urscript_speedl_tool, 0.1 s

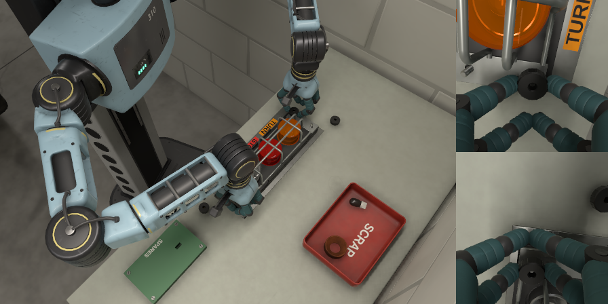R -20 876 365, 0 100 0, -84 0 55, 0, tips 18 -9 128, 19 5 127, -19 18 131, -19 -18 131. L 140 877 639, 0 100 1, -84 -1 55, 20, tips 19 18 131, 19 -18 131, -19 -6 128, -19 6 128. Base. Camera 927, -5 87 50, 100 5 0

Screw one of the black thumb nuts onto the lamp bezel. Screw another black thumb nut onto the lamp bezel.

speedl(in_tool([0.000, 0.000, 0.000, 0.00, 0.00, 0.00]), a=5) # right
rq_move(255) # right
set_thumb([0.000, 0.000, 0.000]) # right
set_index([0.000, 0.000, 0.000]) # right
set_middle([0.000, 0.000, 0.000]) # right
set_ring([0.000, 0.000, 0.000]) # right
speedl(in_tool([0.006, -0.002, 0.000, 0.00, 0.00, 0.04]), a=5) # left
rq_move(243) # left
set_thumb([0.000, 0.000, 0.000]) # left
set_index([0.000, 0.000, 0.000]) # left
set_middle([0.000, 0.000, 0.000]) # left
set_ring([0.000, 0.000, 0.000]) # left
set_base([0.000, 0.000, 0.00])
